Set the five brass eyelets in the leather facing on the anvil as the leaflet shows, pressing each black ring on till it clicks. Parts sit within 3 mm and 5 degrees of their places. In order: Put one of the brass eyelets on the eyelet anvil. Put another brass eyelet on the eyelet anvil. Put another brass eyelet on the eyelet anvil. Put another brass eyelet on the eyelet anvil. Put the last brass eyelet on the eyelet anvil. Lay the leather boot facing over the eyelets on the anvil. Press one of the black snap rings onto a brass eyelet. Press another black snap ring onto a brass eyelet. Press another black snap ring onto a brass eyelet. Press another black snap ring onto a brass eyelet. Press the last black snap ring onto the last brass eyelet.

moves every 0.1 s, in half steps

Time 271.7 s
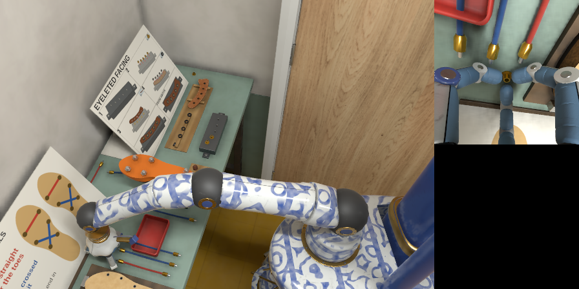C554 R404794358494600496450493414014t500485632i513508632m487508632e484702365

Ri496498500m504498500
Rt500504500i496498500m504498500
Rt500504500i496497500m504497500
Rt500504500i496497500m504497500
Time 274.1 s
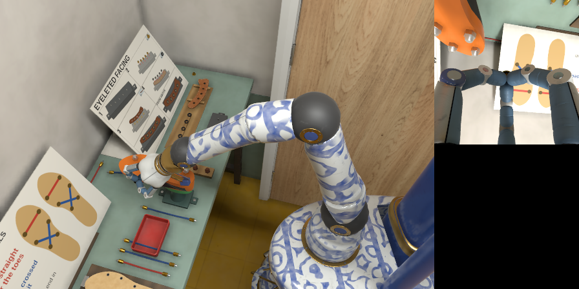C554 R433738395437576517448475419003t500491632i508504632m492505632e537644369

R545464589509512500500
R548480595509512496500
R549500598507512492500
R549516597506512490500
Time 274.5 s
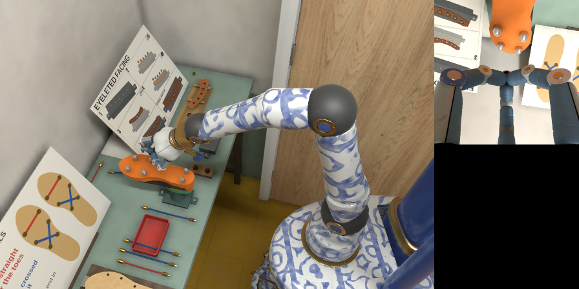C554 R443734415441576526440481422003t500491632i508504632m492505632e544642372

R549532594505512487500
R550540589501512484500
R549548588498510481500
R549554583496510478500
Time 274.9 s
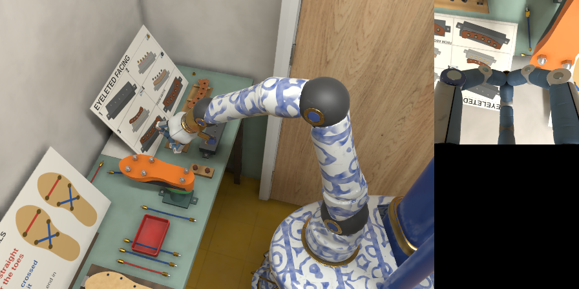C554 R453742434452582531433488427003t500491632i508504632m492505632e541644379

R548558581492508475500
R549560579490508474500
R549564579485508474500e467538560
R550566576483506473500
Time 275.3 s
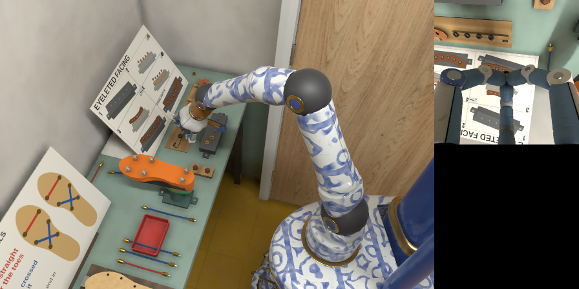C554 R464755450469591527428495431003t500491632i508504632m492505632e536651391

R549566574481506474500
R549568574480506472500
R547566571478506473500
R545566567475504476500
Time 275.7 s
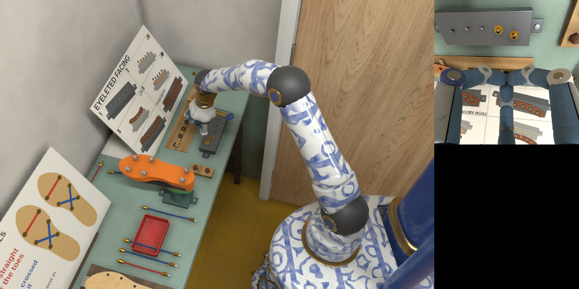C554 R474769465489599513425500434003t500491632i508504632m492505632e529664407

R540554556478504482500
R531540541484504485500
R518524523491502491500
R507510510
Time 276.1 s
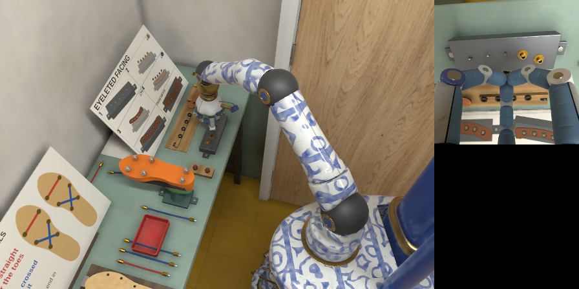C554 R481778473500600500423500436003t500491632i508504632m492505632e527676418

Rt500504497m504496497
hold
hold
hold
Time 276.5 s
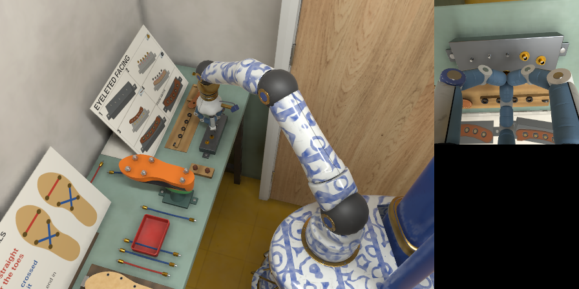C554 R481778474500600500423500436003t500491632i508504632m492504632e527677418

R509514496
R516530492
R516536492
R513534494
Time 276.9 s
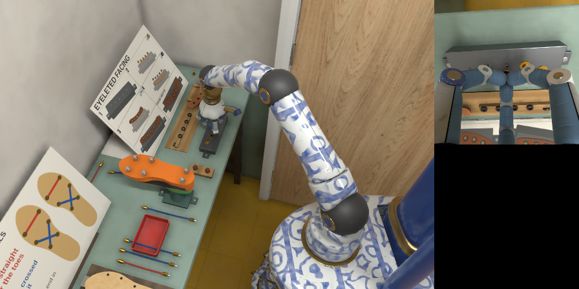C554 R484783472500600500423500436003t500491632i508504632m492504632e527677418

R507526497
R502520499
hold
hold
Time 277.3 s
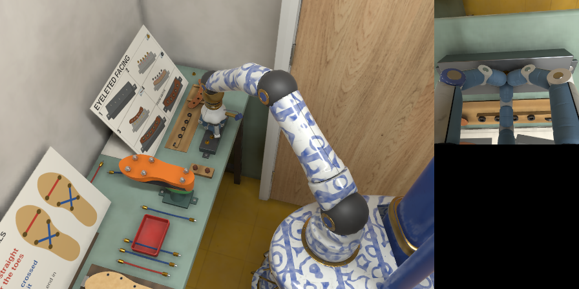C554 R484787472500600500423500436003t500491632i508504632m492504632e527679419

hold
Rt500503498i496498498m503498498
Rt500501499i498499499m501500499
Rt500499500i501500500m500501500
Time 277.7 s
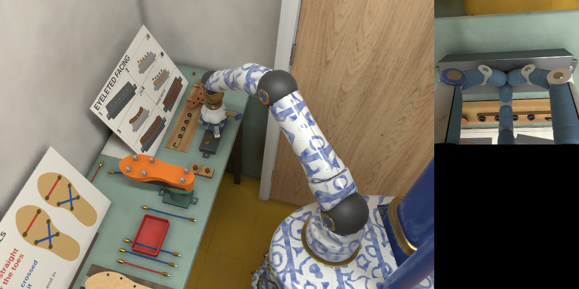C554 R484787472500600500423500436003t500491632i508504633m491504632e527679419

Rt500498500i501501500m499501500
Rt500497500i502501500m498501500
Rt500497500i503502500m497502500
Rt500492500i507504500m493504500
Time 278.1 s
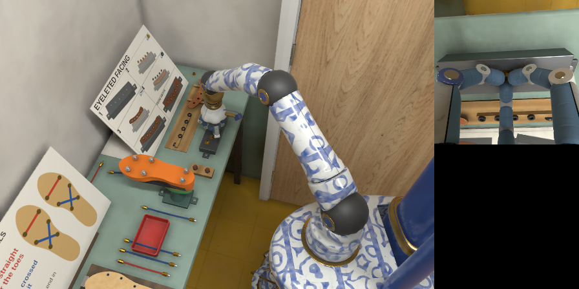C554 R484787472500600500423500436007t500488632i510505633m490505632e527679419

Ri507504500m493505500
Rt500494500
Ri503502500
hold
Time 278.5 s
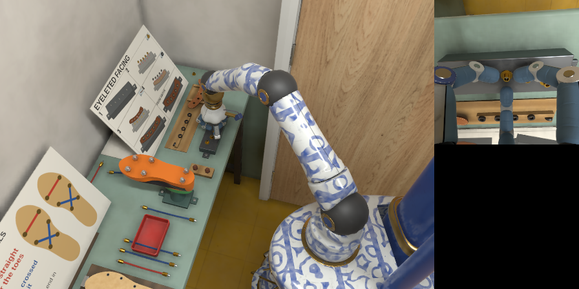C554 R484787472500600500423500436021t500481632i516509633m484509632e527679419

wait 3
R500496500
R502482499503502501500
R502466499507504505500
R504460498514508511500
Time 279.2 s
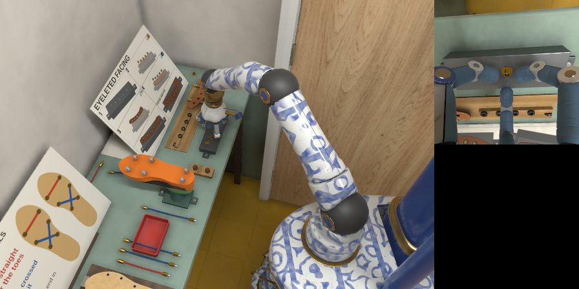C554 R484785472499600502423500437023t500480632i517510632m483510632e528675418

R505464497521512516500
R505466497525514519500
R507466497526514521500
R507470497524514522500
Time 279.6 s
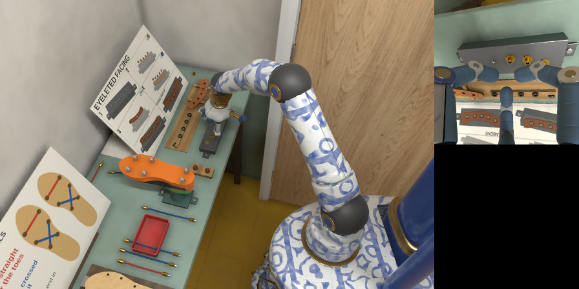C554 R485777472488598517418500443023t500480632i517510632m483510632e533664410

R505474497521514521500
R504480498516510515500
R502486499511506510500
R502492499
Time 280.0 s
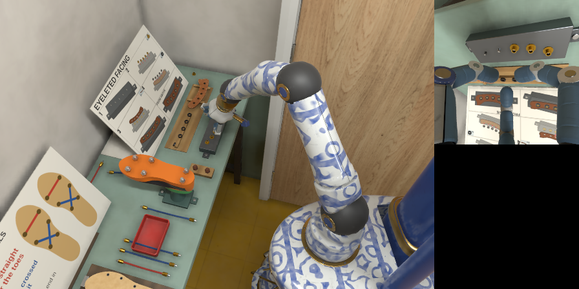C554 R486772472478592532413496450023t500480632i517510632m483510632e536658404

hold
hold
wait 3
R500502500
hold
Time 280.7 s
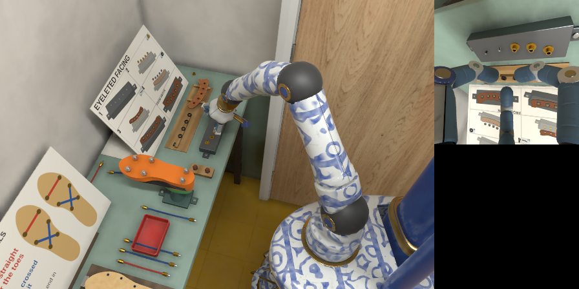C554 R486772472477591533413496451023t500480632i517510632m483510632e536658404

hold
hold
B500498500
B502491500
B503481500
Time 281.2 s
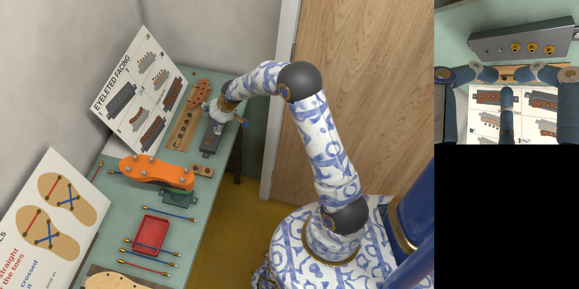C554 R486772473477591533413496451023t500480632i517510632m483510632e535658405

B505471500
B506462500
B508455500
B509449500
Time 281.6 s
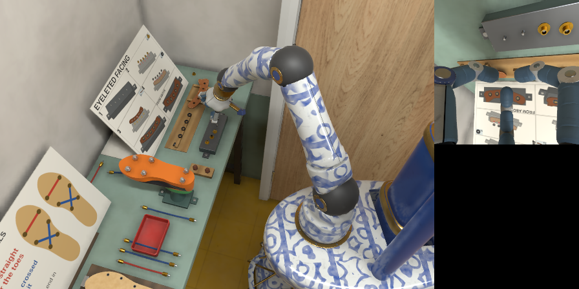C554 R483772488477591533413496451023t500480632i517510632m483510632e532658420

B510445500
B510443500
B510443500
B509446499
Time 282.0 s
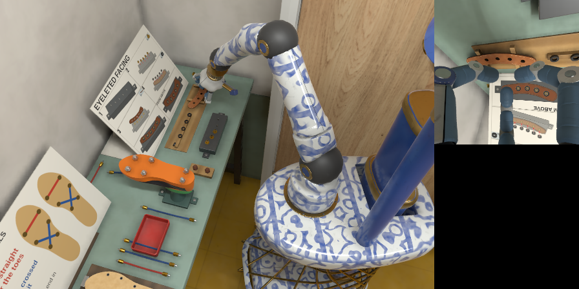C554 R477772511477591533413496451023t500480632i517510632m483510632e527658443

B508450499
B507456500
B507463500
B505471500
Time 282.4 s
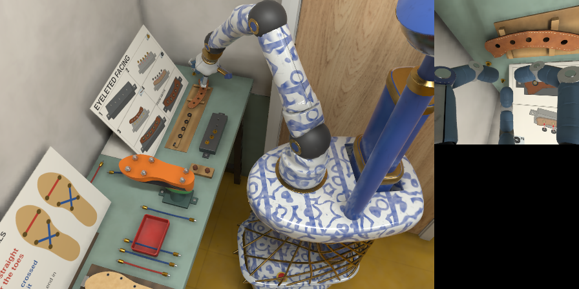C554 R473772530477591533413496451023t500480632i517510632m483510632e522658461

B503481500
hold
hold
hold
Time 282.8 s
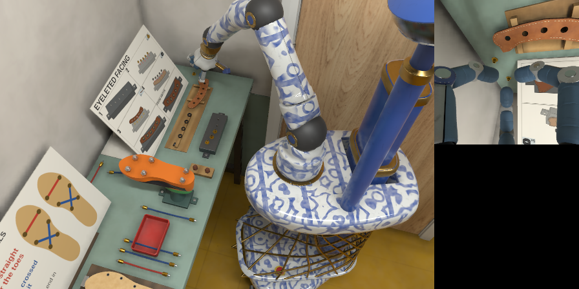C554 R472772535477591533413496451023t500480632i517510632m483510632e521658466

hold
hold
hold
R495502509495504498500
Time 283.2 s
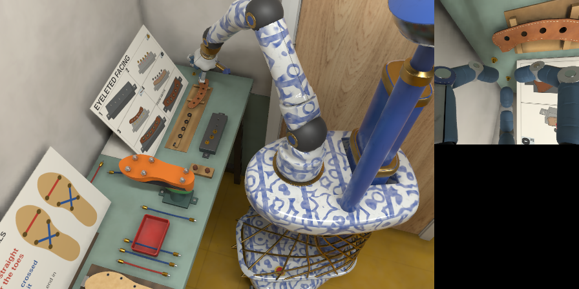C554 R472772534477591533413496451023t500480632i517510632m483510632e521658466

R488508521489508496500
R482514536484514494500
R478518542479518493500
R476524547478520491500
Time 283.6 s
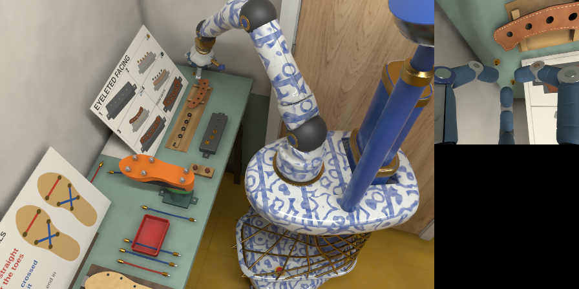C554 R469775540483595525409494459023t500480632i517510632m483510632e517665472

R473530551478520491500
R474534548479520493500
R479532544480518492500
R483524533488514493500
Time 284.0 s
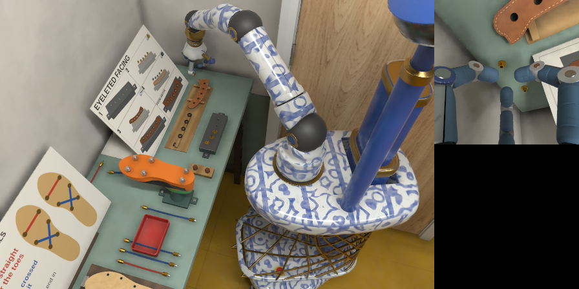C554 R464781549492599510404495473023t500480632i517510632m483510632e510683482

R488518521493510495500
R494508512
hold
hold
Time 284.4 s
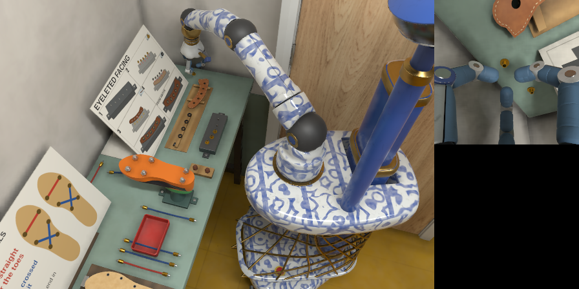C554 R462784552495600507403497478023t500480632i517510632m483510632e508690485

hold
hold
R500514500
R499530503
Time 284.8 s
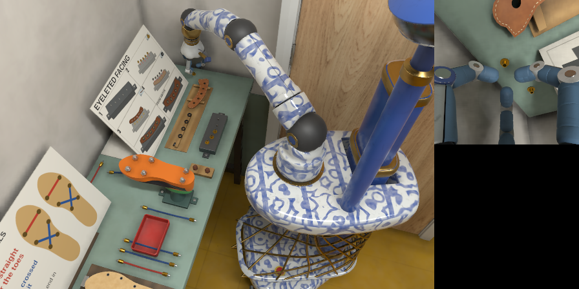C554 R462784552495600508403497478023t500480632i517510632m483510632e508690485

R500538504
R500538504
R499530503
R498524501
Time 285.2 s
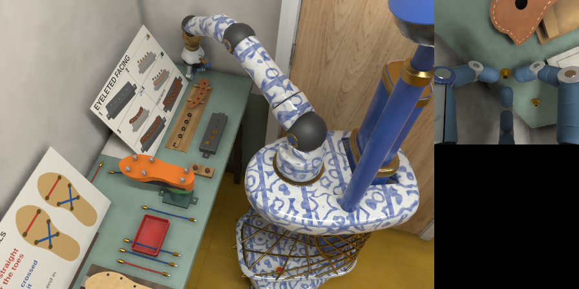C554 R462792553495600508403497477023t500480632i517510632m483510632e507695487

R498512501
R500504500
hold
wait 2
Rt500503500i498499500m502499500
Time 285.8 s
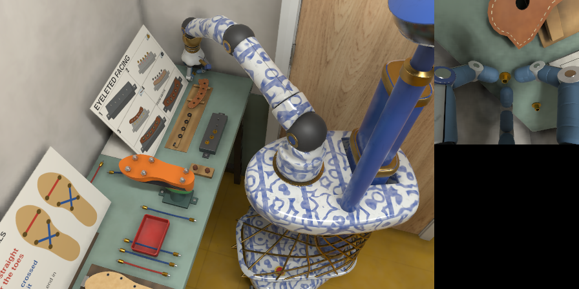C554 R462794553495600508403497477023t500480632i517510632m483510632e506696487

Rt500505500i496498500m504498500
Rt500505500
Rt500504500i496498500m504498500
Rt500504500i496498500m504497500
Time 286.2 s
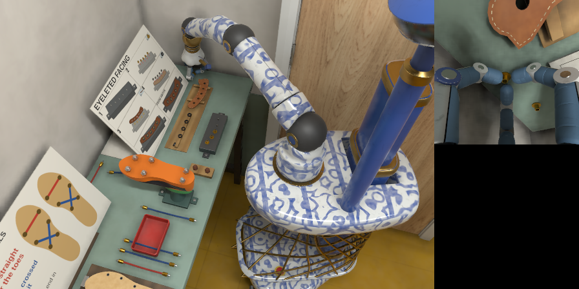C554 R462794553495600508403497477013t500486632i513508633m487508632e506696487

Rt500504500i496498500m504497500
Rt500504500i496497500m504497500
Rt500504500i496497500m504498500
Rt500504500i496497500m504498500
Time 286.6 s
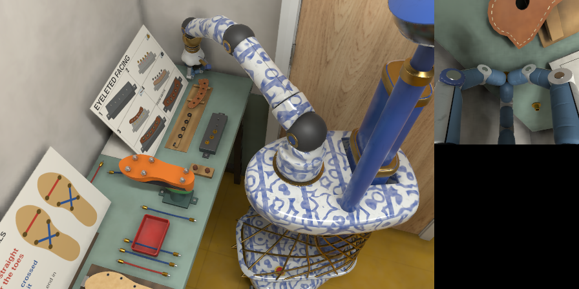C554 R462794553495600508403497477004t500490633i508505633m491505633e506696487

Rt500499500i495498500m500500499
Rt500500499i499500499m501499499
Rt500503498i497499497m504497497
R501498497i497498497m505497497
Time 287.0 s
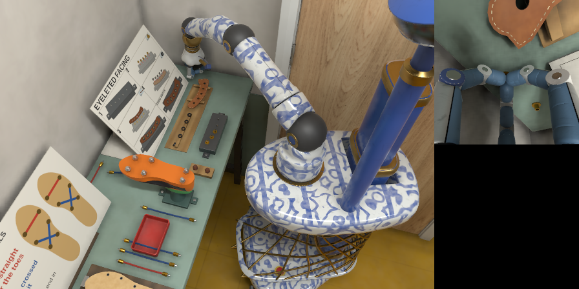C554 R462794553495600508403497477003t500490633i507504632m491505633e507696487

R504482489501498502500
R505466478504496505500
R511458450512488507500
R516462422520482510500
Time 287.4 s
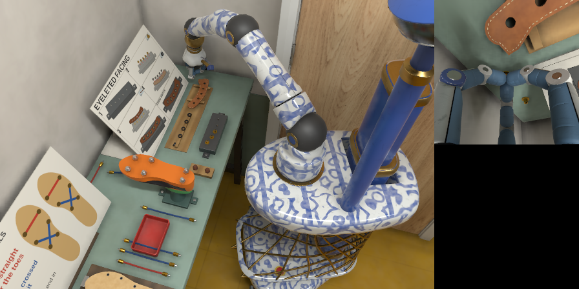C554 R464788546490599513404494472002t500490633i507504633m491505633e509685483

R520464408527480514500
R523466409527480514500
R523474414524478513500
R524480415520476510500
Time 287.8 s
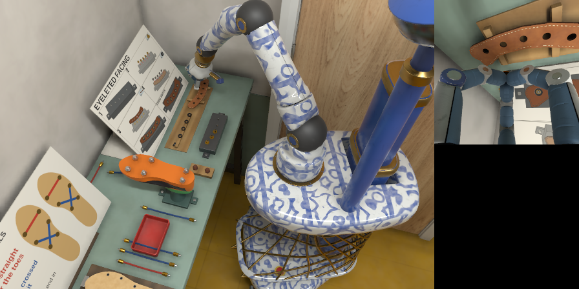C554 R468781529477593530410492456002t500490633i507504633m492505633e515663469

R530490410511474499500
R534498404497474488500
R532502400486474480500
R531500403480476476500t500504497i496498497m505497496
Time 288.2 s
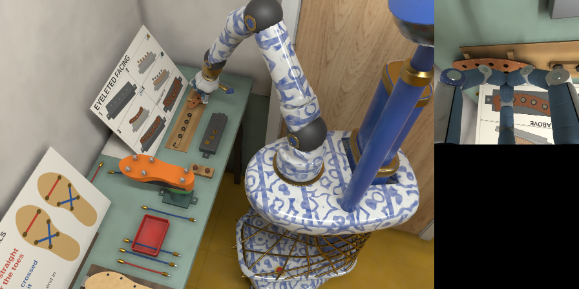C554 R474780509479595524420497441002t500490633i507504633m492505633e520655460

R530498401477478476500m506497496
R528496402477480476500t500505496i495498496
R527494403477480476500
R524494411478482477500i495497497
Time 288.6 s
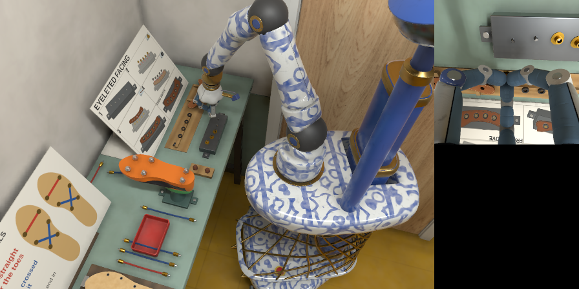C554 R480779491491599509428500431002t500491633i507504633m492505633e522651454

R518496431482486482500m506496495
R512496452488492488500
R506498475492496493500
Rt500503498i497498498m505497497
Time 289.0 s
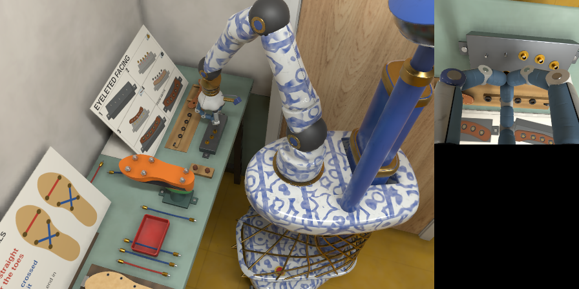C554 R483778479500600500433500426002t500491632i507504633m492505633e522649452

R500500500
R500500500500500500500
hold
R502502499
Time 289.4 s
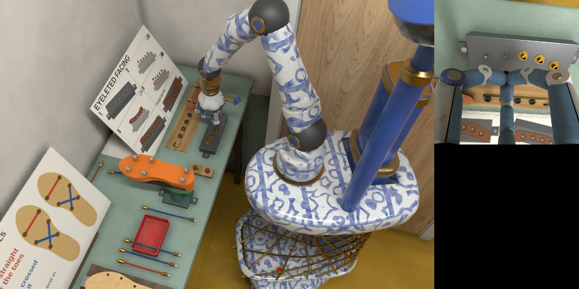C554 R483778479500600500433500426002t500491633i507504633m492505633e522650452

R510514497
R519528498
R519534498
R514534498
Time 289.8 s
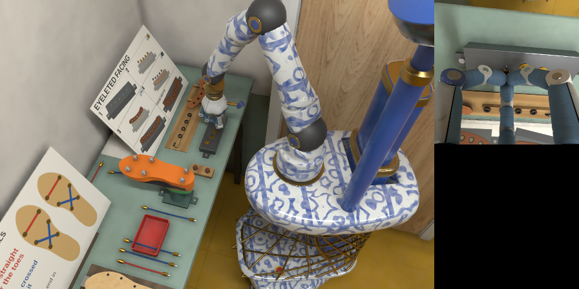C554 R486784479500600500433500426002t500491633i507504633m492505633e521651454

R506526499
R502518499
R500510500
hold
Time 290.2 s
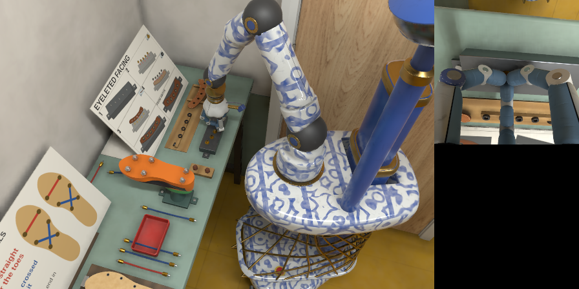C554 R487787479500600500433500426002t500490633i508504633m492505633e519653456

Ri496498497m505498496
Rt500504497i495497496m506497495
Rt500503498i496498498m505498497
Rt500501499i499499499m502499499
Rt500499500i501500500m499500500
Rt500498500i501501500
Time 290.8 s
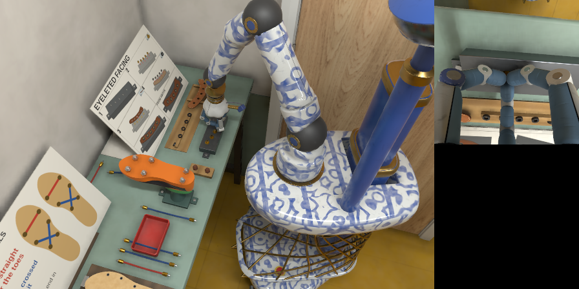C554 R487787479500600500433500426003t500490632i508504633m492505633e519653456

Rt500497500i502501500m497501500
Rt500497500i503502500m497502500
Rt500495500i506504500m495503500
Rt500493500i508505500m493504500
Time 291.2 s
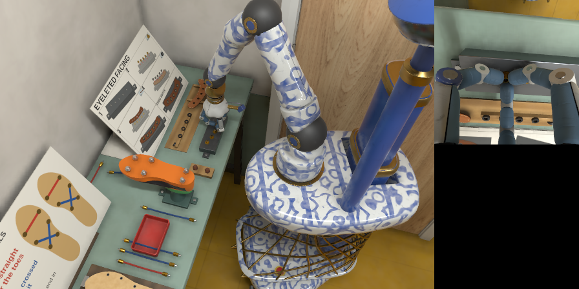C554 R487788479500600500433500426010t500487632i511506633m489507632e519653456

hold
Ri504502500
hold
hold
hold
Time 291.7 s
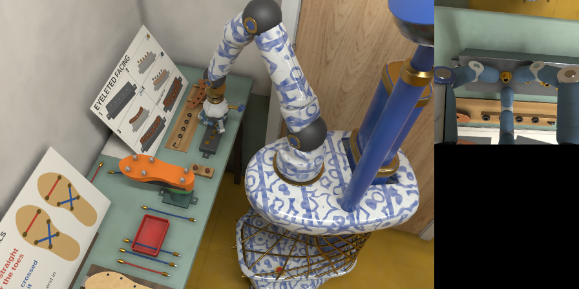C554 R487788479500600500433500426023t500481632i517510633m483510633e519653456

hold
R498496501
R496480511502500504500
R492464526504502509500
R486462553511504519500
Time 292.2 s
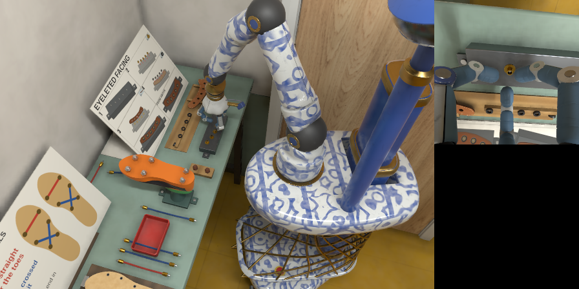C554 R486784481497600502433499426023t500481632i517510633m483510633e522651455

R479468581516506528500
R480474601520508533500
R486476609524510531500
R494478612526512525500
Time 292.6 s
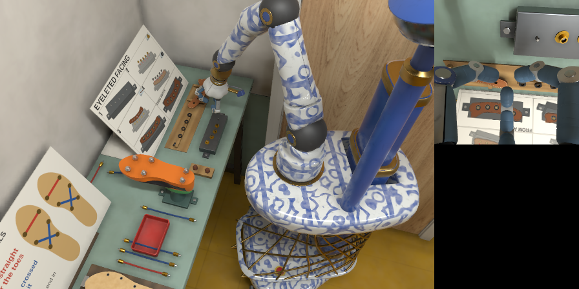C554 R481778501478596515429495429023t500481632i517510633m483510633e530651459

R499484614526516516500
R505496613524522504500
R503504612520526490500
R487512606507524481500
